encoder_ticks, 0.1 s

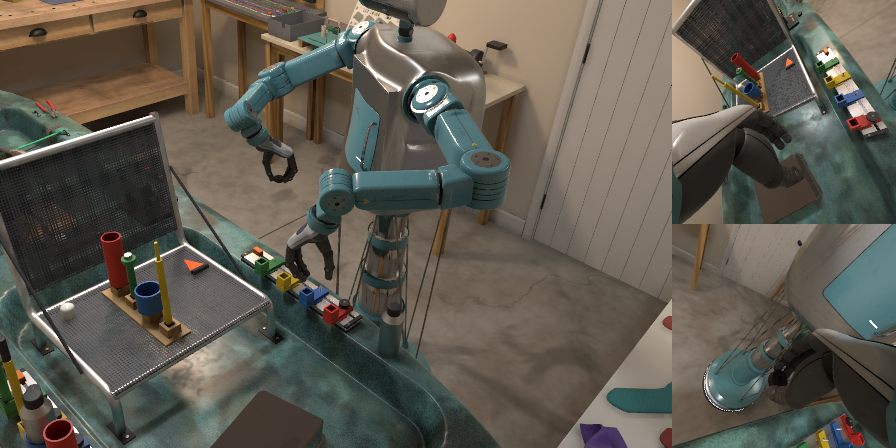R joints 59 25 -73 94 97 -102 -102, 318 -104 158, 0 1 -100, -98 18 0, 22, tips 15 27 124, 24 63 125, 6 63 125. L joints 54 88 -58 104 96 -68 -26, 364 459 247, -24 20 -95, -73 61 31, 40, tips 15 -19 124, 24 -74 125, 6 -74 126. Torso joints 467. Base. Camera 669 1448 1066, -27 -79 -55, -96 28 6
2721,2338,1214,3114,3154,887,887,22,15,27,124,24,63,125,6,63,125,2664,3050,1391,3228,3137,1277,1748,40,15,-19,124,24,-74,125,6,-74,126,467,0,0,2048

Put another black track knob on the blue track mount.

2721,2338,1215,3115,3154,887,889,6,15,35,123,23,60,124,7,61,124,2663,3051,1390,3229,3138,1278,1747,40,16,-20,124,24,-74,125,6,-73,125,467,1,0,2069
